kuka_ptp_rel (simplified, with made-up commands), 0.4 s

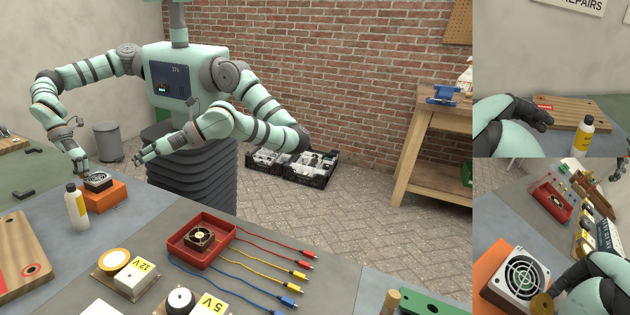R joints 73 42 -68 93 107 -62 -4, 480 -16 101, -1 -2 -100, 16 99 -2, 9, tips 12 25 104, 12 55 105, 6 37 55. L joints 11 59 4 124 101 -63 69, 434 228 218, 1 -82 -58, -100 -1 0, 73, tips 13 4 105, 18 -82 106, 4 -82 105. Torso joints 284. Base. Camera 889 740 544, -78 -44 -45, -50 86 3

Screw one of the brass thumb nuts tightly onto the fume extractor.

R: PTP_REL {A1 1.96, A2 -1.33, A3 -4.94, A4 13.51, A5 -35.10, A6 -17.00, A7 80.87}
R: GRIP(0.0)
R: SET_middle({middle_x 0.1, middle_y 1.0, middle_z -1.1})
L: PTP_REL {A1 -0.05, A2 -0.03, A3 0.05, A4 -0.09, A5 0.10, A6 0.00, A7 -0.16}
